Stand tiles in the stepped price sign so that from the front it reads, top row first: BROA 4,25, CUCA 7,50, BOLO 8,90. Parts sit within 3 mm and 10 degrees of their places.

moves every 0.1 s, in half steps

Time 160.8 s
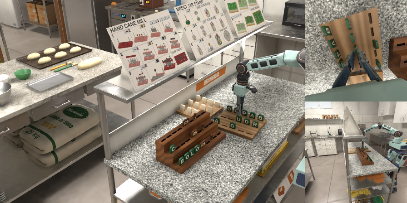C528 R617736655500600499440499420015e674635596

hold
hold
R500508500500500500510
R503518500
R503524500
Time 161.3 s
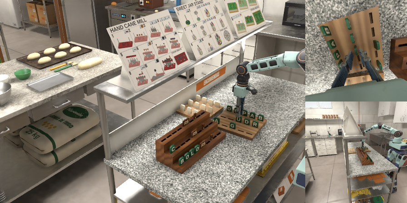C528 R618739655500600500440500420025e674636596

R500524500e504514504
R499520499e504514504
R500518500
R500512500
R500506500
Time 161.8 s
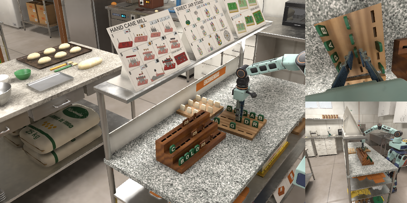C528 R618743655500600499440500420025e674639597

hold
hold
R500500500500500500475
hold
hold
hold
